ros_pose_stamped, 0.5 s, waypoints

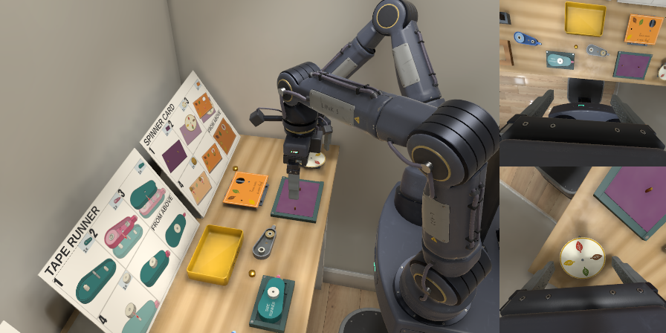R 401 -387 41, 0 0 -100, 75 66 0, 110. L 371 66 324, 0 0 -100, 0 -100 0, 110. Base. Camera 257 795 955, 23 -74 -63, -97 -25 -5
right_pose: {position: {x: 0.4011, y: -0.3867, z: 0.0410}, orientation: {x: 0.409, y: 0.912, z: 0.001, w: 0.001}}
right_gripper: {position: 0.1100}
left_pose: {position: {x: 0.3711, y: 0.0663, z: 0.3239}, orientation: {x: -1.000, y: 0.000, z: 0.001, w: 0.000}}
left_gripper: {position: 0.1100}
base: {forward: 0.0000, left: 0.0000, turn_left: 0.000}

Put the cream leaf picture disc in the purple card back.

right_pose: {position: {x: 0.4009, y: -0.3862, z: 0.0251}, orientation: {x: 0.409, y: 0.912, z: -0.005, w: 0.000}}
left_pose: {position: {x: 0.3711, y: 0.0664, z: 0.3239}, orientation: {x: -1.000, y: 0.000, z: 0.000, w: 0.000}}
base: {forward: 0.0000, left: -0.0001, turn_left: 0.000}
